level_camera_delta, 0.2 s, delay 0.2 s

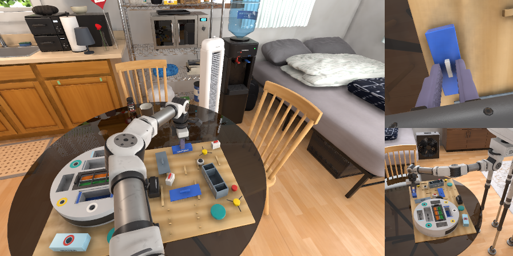R -53 609 649, 0 100 0, 27 0 -96, 20. Base. Camera 655, 0 61 79, 100 0 0

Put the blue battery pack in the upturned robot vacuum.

R500500500500500500483 B500500500
